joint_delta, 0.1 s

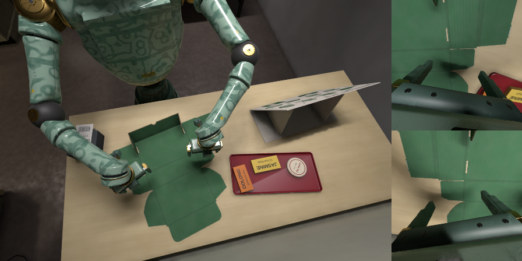R joints 64 24 -66 67 94 -105 51, 556 -179 89, 0 4 -100, -34 94 3, 110. L joints 79 20 -96 70 105 -85 66, 535 116 82, 0 -3 -100, 19 98 -3, 110. Torso joints 369. Base. Camera 724 -5 853, -35 15 -92, 35 94 2

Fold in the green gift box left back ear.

R479472507412458565545500 L461488500441472554568500 B500500500
